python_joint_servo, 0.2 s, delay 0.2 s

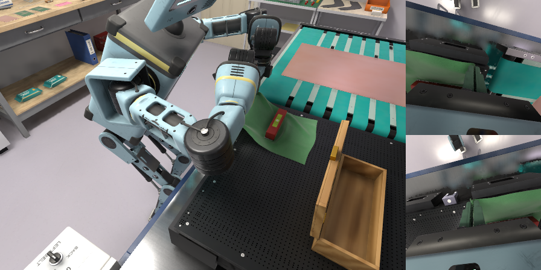R joints 125 36 -78 126 101 -99 106, 377 -120 69, 0 0 -100, 25 97 0, 5. L joints 127 25 -83 111 -81 98 -109, 434 68 70, 1 1 -100, 27 96 1, 2. Torso joints 363. Base. Camera 427 -767 594, -18 70 -69, 97 25 1
right.servo_j([2.176, 0.627, -1.369, 2.208, 1.769, -1.727, 1.855])
right.gripper.move(0.005)
left.servo_j([2.215, 0.445, -1.445, 1.931, -1.416, 1.703, -1.908])
left.gripper.move(0.002)
torso.move(0.363)
base.move(0.000, 0.000, 0.000)

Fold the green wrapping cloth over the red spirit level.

right.servo_j([2.217, 0.637, -1.360, 2.054, 1.794, -1.770, 1.701])
right.gripper.move(0.000)
left.servo_j([2.246, 0.375, -1.428, 1.729, -1.407, 1.750, -2.034])
left.gripper.move(0.000)
